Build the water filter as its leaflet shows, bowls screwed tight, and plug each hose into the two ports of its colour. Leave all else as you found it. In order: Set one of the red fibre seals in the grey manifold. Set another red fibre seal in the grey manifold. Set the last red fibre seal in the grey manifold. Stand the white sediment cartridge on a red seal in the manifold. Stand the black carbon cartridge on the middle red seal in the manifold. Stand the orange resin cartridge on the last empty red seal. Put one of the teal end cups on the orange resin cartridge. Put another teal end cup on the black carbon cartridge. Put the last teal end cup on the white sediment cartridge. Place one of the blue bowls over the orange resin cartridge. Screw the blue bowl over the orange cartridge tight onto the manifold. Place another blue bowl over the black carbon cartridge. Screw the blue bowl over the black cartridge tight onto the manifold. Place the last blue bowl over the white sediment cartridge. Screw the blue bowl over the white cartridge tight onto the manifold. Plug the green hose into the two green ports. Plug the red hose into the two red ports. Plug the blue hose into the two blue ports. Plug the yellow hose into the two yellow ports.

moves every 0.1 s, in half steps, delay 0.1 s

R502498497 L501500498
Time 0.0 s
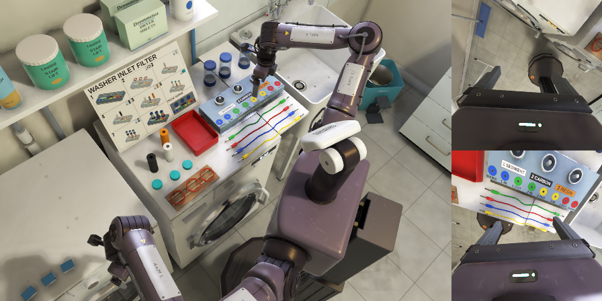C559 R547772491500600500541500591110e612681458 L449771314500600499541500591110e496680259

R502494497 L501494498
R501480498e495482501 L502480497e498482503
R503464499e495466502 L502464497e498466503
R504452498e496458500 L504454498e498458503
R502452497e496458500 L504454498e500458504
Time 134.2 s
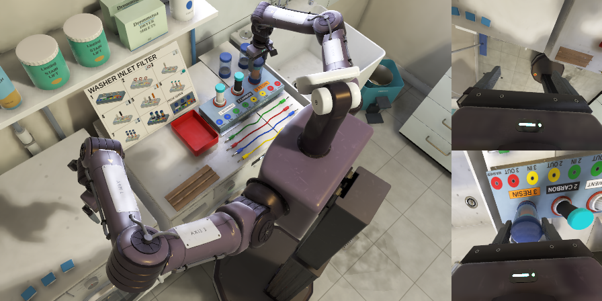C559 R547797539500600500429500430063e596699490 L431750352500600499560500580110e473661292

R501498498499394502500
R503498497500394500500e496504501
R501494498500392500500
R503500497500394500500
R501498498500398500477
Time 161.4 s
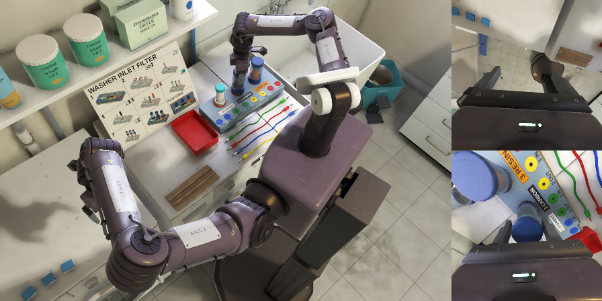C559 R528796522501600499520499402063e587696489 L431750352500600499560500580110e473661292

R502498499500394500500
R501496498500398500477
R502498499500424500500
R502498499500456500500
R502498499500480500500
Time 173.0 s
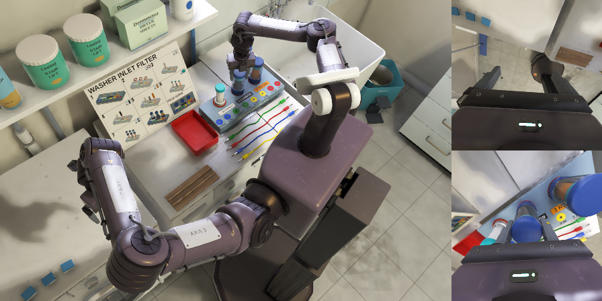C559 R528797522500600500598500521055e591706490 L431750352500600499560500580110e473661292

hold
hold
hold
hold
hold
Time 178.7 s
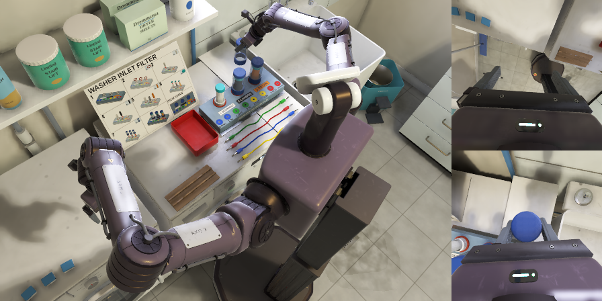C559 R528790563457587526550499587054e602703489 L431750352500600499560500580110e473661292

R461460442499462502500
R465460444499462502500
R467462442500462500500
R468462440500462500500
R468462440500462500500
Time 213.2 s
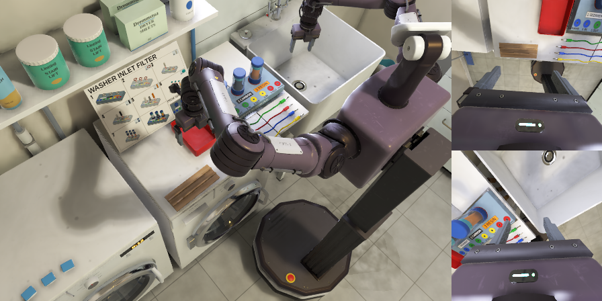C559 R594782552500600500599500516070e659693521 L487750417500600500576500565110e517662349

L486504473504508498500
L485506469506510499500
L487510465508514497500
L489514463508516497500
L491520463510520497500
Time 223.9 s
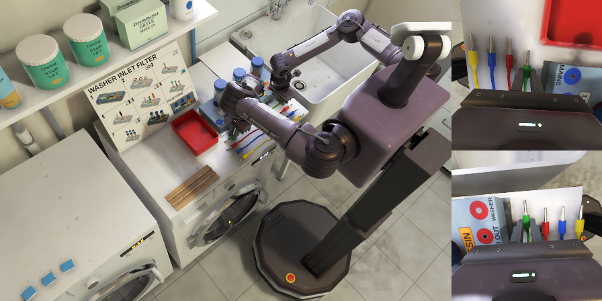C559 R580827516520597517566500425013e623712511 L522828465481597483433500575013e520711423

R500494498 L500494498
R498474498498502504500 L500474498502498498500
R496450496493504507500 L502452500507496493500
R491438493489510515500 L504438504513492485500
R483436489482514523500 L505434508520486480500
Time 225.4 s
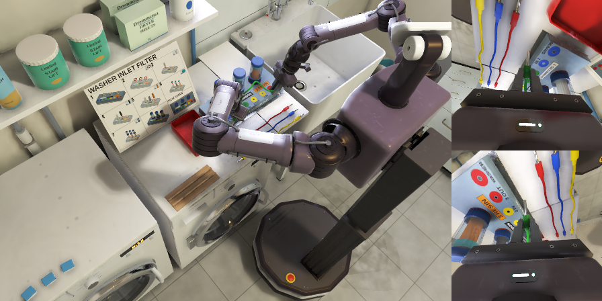C559 R564802509464592486534500406013e657707521 L524803474518592534411500546013e501704385

R467498485491520529500 L506498519529480488500
R465500483493520530500 L506498519529480490500
R465498481493522532500 L506498521529480490500
R463498481495522532500 L506500521529478490500
R463500483497522530500 L506500523529478492500
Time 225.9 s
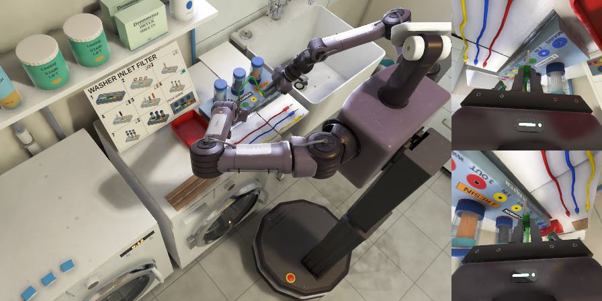C559 R554802505437577491514500401013e666716520 L526802480517577561404500527013e501712372

R463500485497522530500 L508498523529478494500
R463500485499522530500 L506498523530478497500
R465498487501522530500 L504500522530478497500
R469498491501522530500e483544487 L502500520530478499500
R474500496504524528500e479546484 L502500520530478501500
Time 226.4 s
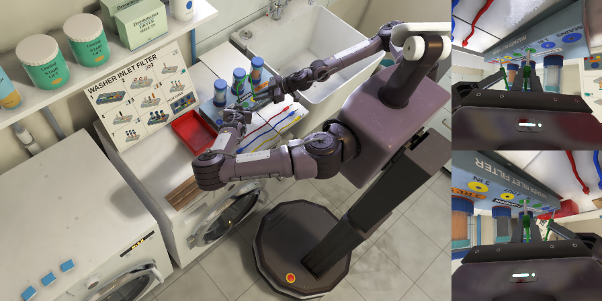C559 R544803501417556506493500400013e667727517 L527803486505556582400500506013e503722368

R476500500504524528500e476550480 L500502520528476500500
R478502502506524529500e474554476 L498500520528476500500
R482502504508522527500e468552473 L496500520526478502500
R484500505506522523500 L496500518524480504500
R486498505505518516500 L499498514518482504500
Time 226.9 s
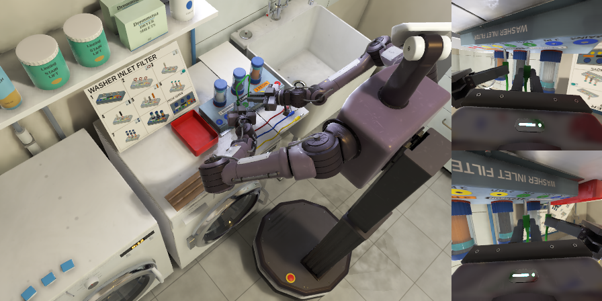C559 R537803502410533527471500404013e661740512 L526803492486534593401501485013e507735372

R492498503505512512500 L499500510512486503500
R496498500
R500500498
hold
hold
hold
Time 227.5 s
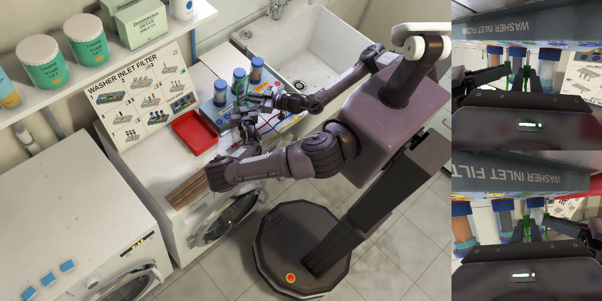C559 R535804503410526534464500407013e656746508 L526804494478526594403500477013e511741375

hold
L502498500
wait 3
R502506500500500502500 L502506500502500500500
R502514502498500502500 L500516500504500502500
R502520500 L502522498
R502520498 L502522498e507510515
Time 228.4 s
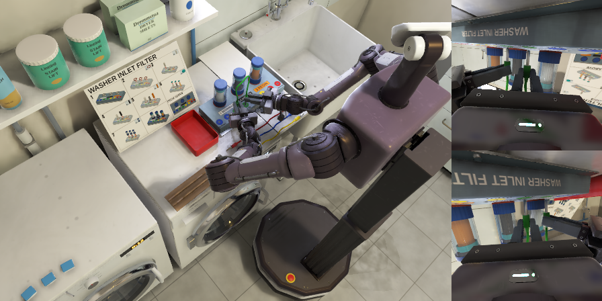C559 R535806503410525534464499407013e656747507 L526806494478525594403500478013e512743376

R504524498 L502524498e507508515
R504538498 L502528498498500500500
R502542498499500494500 L502532498496500498500
R502532498 L502536496492500497500
R504534496497500494500 L502534494
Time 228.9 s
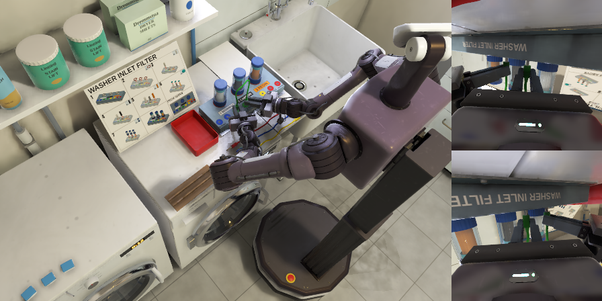C559 R536811503410525535464499407013e655750505 L526811494477524594403500477013e514746379

R504542496497500492500 L503540494490502497500
R504548496 L503546494
R504550496 L502552494
R506544497495498488500 L503556492486500497500
R506542497 L505546492486500497500
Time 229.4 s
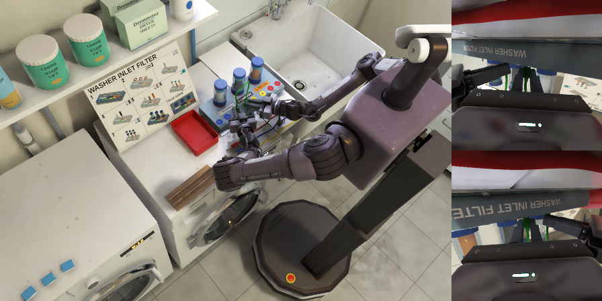C559 R536814503410524535463499407013e653752503 L526814494478524595403500477013e515747380

R506544497 L505542492
R506542497 L505540492
R504528496497498490500 L502528494490502497500
R502516498499498494500 L502514498494502499500
R500506498498500496500 L502504498496502500500
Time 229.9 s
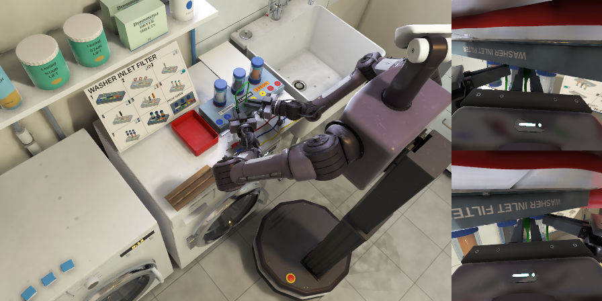C559 R536814503409524535464499407013e653752503 L526814494478524594403500477013e515748380

R500498498500500498500 L502498500498500500500
L502496500
hold
R500498498
hold
hold
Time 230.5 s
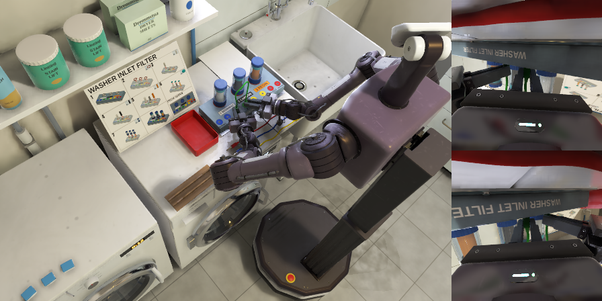C559 R536814503410525535464499407013e654751503 L526814494478525594403500477013e515747379

L502498498
R500500498500500500510 L500500498500500500510
R500500496500500500509 L500500498500500500509
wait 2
R504500498 L502500494
R518492496500498498500 L506492482498502500500
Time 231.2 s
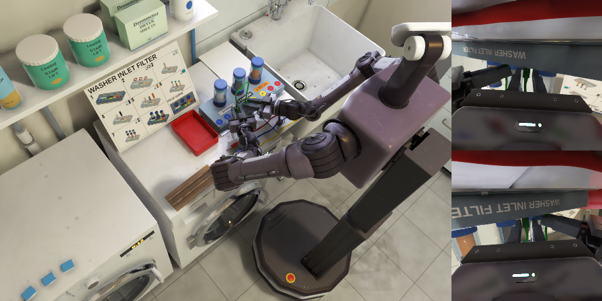C559 R535814503410525535464499407022e654751503 L525814494478525594403500477022e515747379

R531484491501494494500 L509484471494506499500
R531480491497486486500 L509480471486514497500
R525482492494478479500 L506480474478522496500
R524482496494476475500 L504480476474524498500
R526482498494476473500 L502482476472524498500
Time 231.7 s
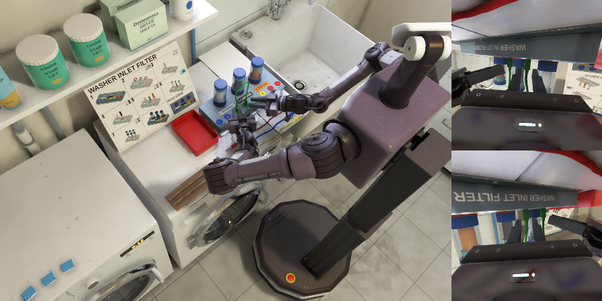C559 R542810501410535525473500404022e662743510 L527810488488535593401500487022e509738372

R530482499494476471500e523430532 L502482474470526497500
R534482499497474470500 L502482472470526499500
R538484501499474470500 L503484468470524501500
R540486501499476470500 L501486468470524503500e486448499
R540488501501478470500 L499488468469524505500e489454509
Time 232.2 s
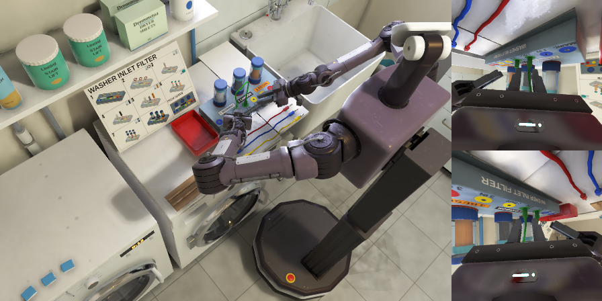C559 R550806501419559503496501400022e669725517 L527806481508559580400500510022e503722365

R540490503501478470500 L501490468469522505500e491458509
R540490505503478470500 L499490468471522508500
R538492505505478468500 L499494468471522510500
R536494503507478468500 L501496470469522509500
R532496503507478468500 L500496474469522511500
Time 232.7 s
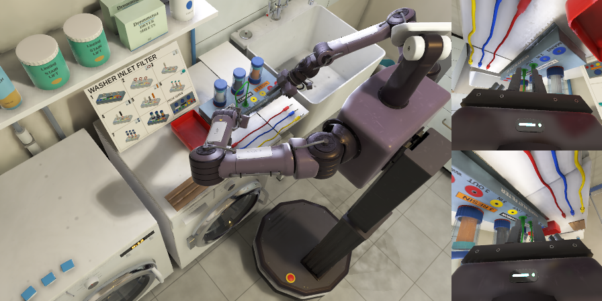C559 R561803502440579490517500402022e669714520 L526803472518579558405500531022e501711367

R530500503509478469500 L500498476471522512500
R530502503511478471504 L500500476471520514504
R530504503511478471500 L500504476471520516500
R530506501512480471500 L502506476473520516500
R528510502514480471500 L500510476475520516500
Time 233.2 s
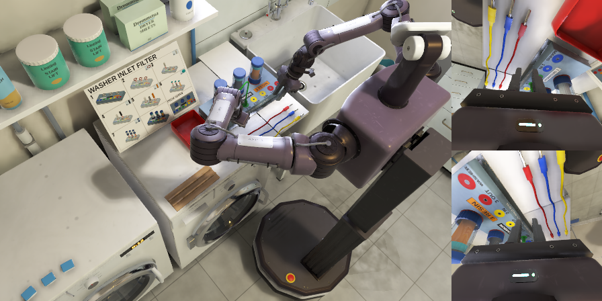C559 R569803503468594487538500407026e659707521 L526803466517594529413500549022e500704380

R530514503514480471500 L500514476474520518500
R530518503514482471500 L500520476474520520500
R530522503516482471500 L500524476474518522500
R528524502518482473500 L500526476474518522500
R528526502520482474500 L500526478476518522500e532496577
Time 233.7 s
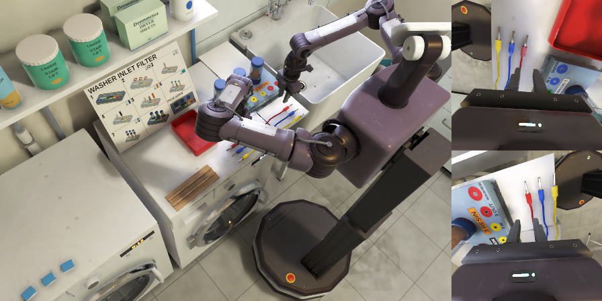C559 R577808504496600497554500416026e643703519 L525808459502600503424500565026e504701396

R526526502520484476500 L500526480478516522500e534504571
R520524502518486477500e434506472 L499522484480514520500
R514520499513490483500e442506475 L501520488485510517500
R504514498511494491500e461506481 L502514496491504511500
R506512497504498494500e483514491 L503512492496502506500
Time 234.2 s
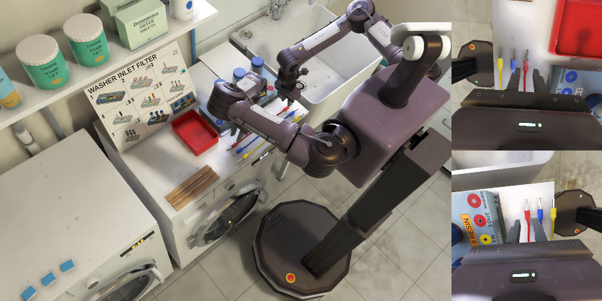C559 R582814505517597515565500424026e627704514 L525814455482597485434500575026e512701414

Re492504495
hold
R502500498
hold
hold
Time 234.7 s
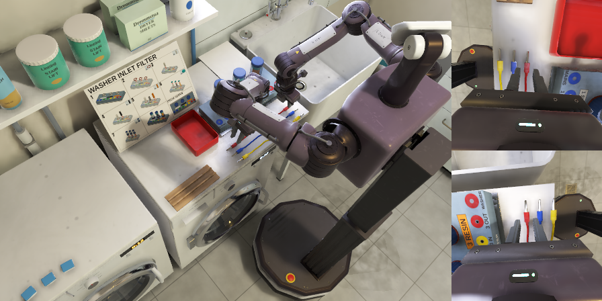C559 R583816505520597517566500425026e625705513 L525816455480596483435500576026e514702416

L502498500
R502500500
hold
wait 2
R502516498 L500518498500498500500
R504532498500502500500 L500536498
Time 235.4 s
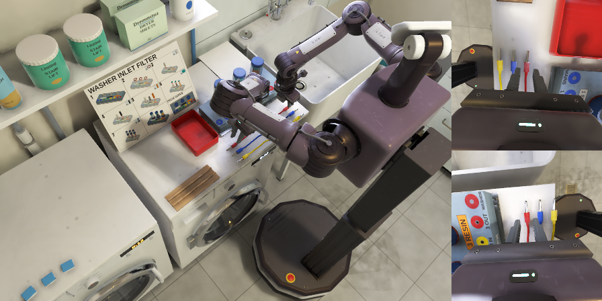C559 R583816505519597517566500425026e625705513 L525816455480596483435500576026e514702416

R502536500 L500538496
R502532500 L500534498e504538502
R502528498 L500530498e500542496
R502524498 L502524496e502532498
R502512498 L502512498e502520498
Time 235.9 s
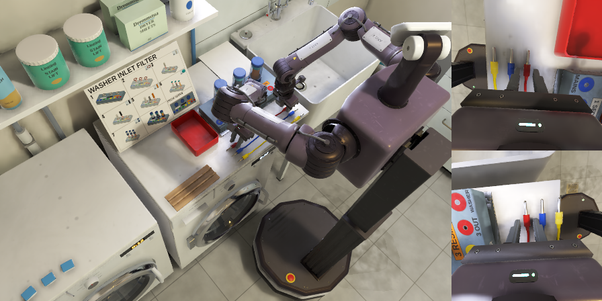C559 R583826506520597517565500424026e624711511 L525826455480596483434500575026e515711416

Le502508500
hold
R502500498502502500474 L500498498500500500474
hold
R500498498500500500500
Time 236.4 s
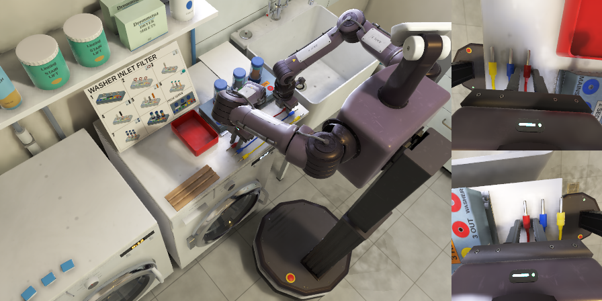C559 R583828506520597517565500424026e623712511 L525828455480596483434500575026e515713416

hold
hold
hold
R502494498 L502494498
R502474500498502504500 L504474502502498496500
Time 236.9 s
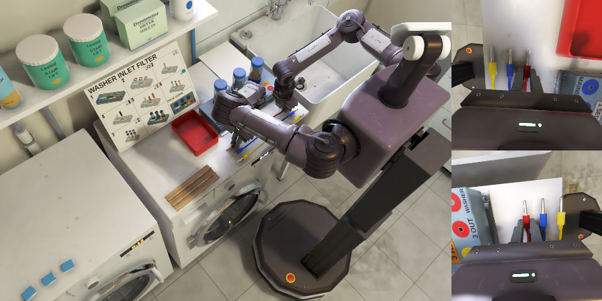C559 R583827506520597517565500424013e623712511 L524828455480596483434500575013e515713416

R502452502493504507500 L507452509507496493500
R501438506487508515500 L516438519513490485500
R501436510482512523500 L526434530520486480500
R499442516480514526500 L531440541524484478500
R498450518480516526500 L532450547524482478500
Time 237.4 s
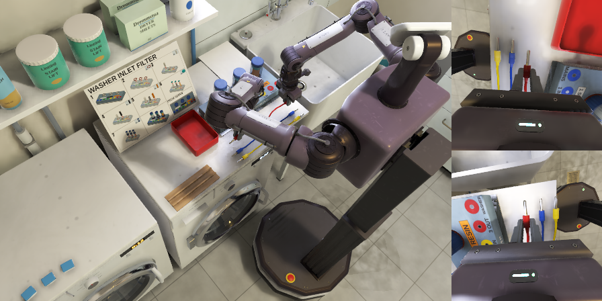C559 R583815507510599508560500420013e636705517 L527815459491599491429500570013e509706408

R498460518482516527500 L534458551524482478500
R498468520484516529500 L536466553526482480500
R498474520484518529500 L536474551528480480500
R498480518486518527500 L534480547528480482500
R499486516486518529500 L532486547527480484500
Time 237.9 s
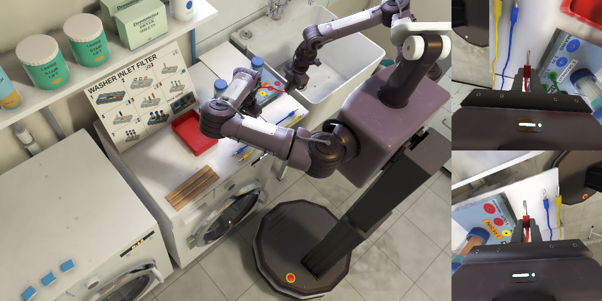C559 R582805513483598491547500412013e661702521 L537805473510598515417500556013e505706399

R498490518488518529500 L532490547527480484500
R498496520489518529500 L534492551527480484500
R496496520489520529500 L536496553529480486500e502528496
R498498522489520529500 L537498557529480488500
R498498524491520529500 L541498560529478490500
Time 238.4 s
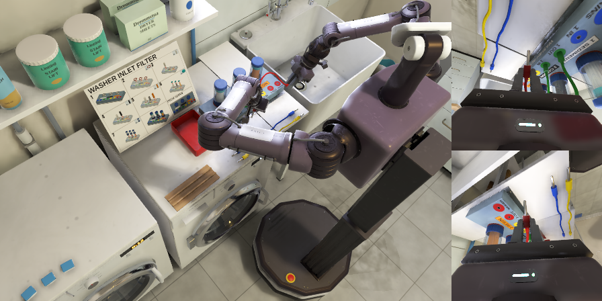C559 R582802519455588486530500405013e680707519 L546802488519588543408500539013e504713395

R498498526493520530500 L545498564529478490500
R498498526495520530500 L545498566531478493500
R496500526497520530500 L543498566531478495500
R494500526497520530500 L541500564531478495500
R492500523497520530500 L535500561530478497500
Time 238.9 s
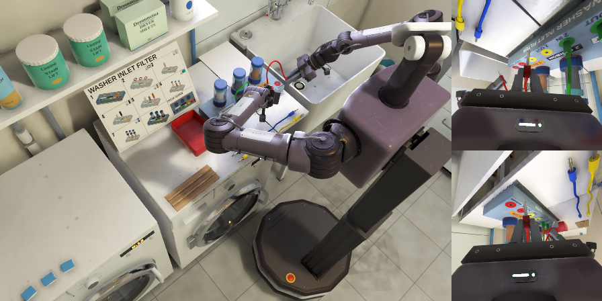C559 R581803527430571492511500401013e691712514 L558802506513572569402500519013e509725399

R492498521500520528500 L529500555530478499500
R491498517502520528500 L524500546530476499500
R487500513502522528500 L517502540530476501500
R485500509504522528500 L511502531528476502500
R483500509504522528500 L506502527528476502500
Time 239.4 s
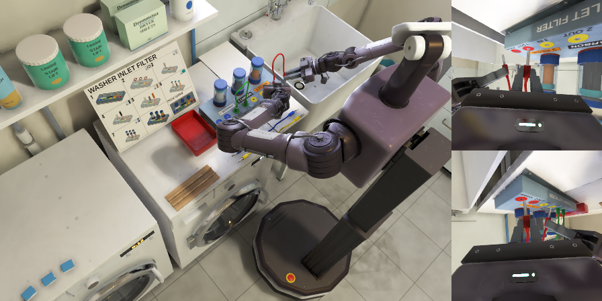C559 R579803533413549507492500400013e694718512 L566803522497549587400500497013e519738408

R481500506504522526500 L500502522526476504500
R482500504506520523500e470538501 L496500518524478504500
R486498503505516516500e472530502 L497498514518484504500
R490500501503512510500 L497498508512488503500
R494498499501506506500 L498498502
